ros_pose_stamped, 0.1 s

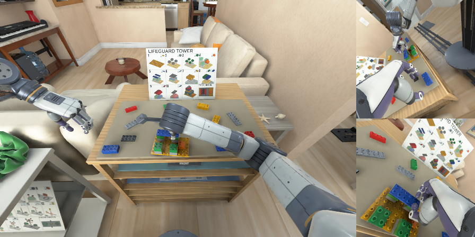R 497 18 68, 1 0 -100, 100 -6 1, 7, tips 18 31 106, 18 62 108, 7 44 73, -10 40 65, -21 39 59. L 438 352 164, 0 0 -100, 0 100 0, 43, tips 15 -18 124, 24 -76 126, 7 -76 125, -10 -40 66, -21 -40 59. Base. Head 0 45. Camera 131 -1 522, 71 0 -71, 0 -100 0
right_pose: {position: {x: 0.4974, y: 0.0185, z: 0.0683}, orientation: {x: 0.728, y: 0.685, z: 0.003, w: 0.003}}
right_gripper: {position: 0.0070}
right_thumb: {thumb_x: 0.0175, thumb_y: 0.0310, thumb_z: 0.1063}
right_index: {index_x: 0.0178, index_y: 0.0625, index_z: 0.1077}
right_middle: {middle_x: 0.0065, middle_y: 0.0435, middle_z: 0.0733}
right_ring: {ring_x: -0.0099, ring_y: 0.0401, ring_z: 0.0654}
right_little: {little_x: -0.0215, little_y: 0.0392, little_z: 0.0589}
left_pose: {position: {x: 0.4378, y: 0.3523, z: 0.1644}, orientation: {x: -0.002, y: -1.000, z: 0.001, w: 0.001}}
left_gripper: {position: 0.0428}
left_thumb: {thumb_x: 0.0146, thumb_y: -0.0179, thumb_z: 0.1244}
left_index: {index_x: 0.0239, index_y: -0.0758, index_z: 0.1257}
left_middle: {middle_x: 0.0067, middle_y: -0.0756, middle_z: 0.1249}
left_ring: {ring_x: -0.0100, ring_y: -0.0405, ring_z: 0.0664}
left_little: {little_x: -0.0210, little_y: -0.0396, little_z: 0.0595}
base: {forward: 0.0000, left: 0.0000, turn_left: 0.000}
head: {pan: 0.001, tilt: 0.785}

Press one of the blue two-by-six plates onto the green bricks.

right_pose: {position: {x: 0.4989, y: 0.0322, z: 0.0670}, orientation: {x: 0.737, y: 0.675, z: 0.001, w: 0.002}}
right_gripper: {position: 0.0048}
right_thumb: {thumb_x: 0.0174, thumb_y: 0.0317, thumb_z: 0.1062}
right_index: {index_x: 0.0178, index_y: 0.0618, index_z: 0.1076}
right_middle: {middle_x: 0.0065, middle_y: 0.0437, middle_z: 0.0734}
right_ring: {ring_x: -0.0100, ring_y: 0.0401, ring_z: 0.0659}
right_little: {little_x: -0.0213, little_y: 0.0392, little_z: 0.0592}
left_pose: {position: {x: 0.4381, y: 0.3528, z: 0.1635}, orientation: {x: -0.002, y: -1.000, z: 0.001, w: 0.002}}
left_gripper: {position: 0.0427}
left_thumb: {thumb_x: 0.0147, thumb_y: -0.0173, thumb_z: 0.1244}
left_index: {index_x: 0.0245, index_y: -0.0763, index_z: 0.1257}
left_middle: {middle_x: 0.0067, middle_y: -0.0754, middle_z: 0.1249}
left_ring: {ring_x: -0.0100, ring_y: -0.0401, ring_z: 0.0658}
left_little: {little_x: -0.0208, little_y: -0.0396, little_z: 0.0593}
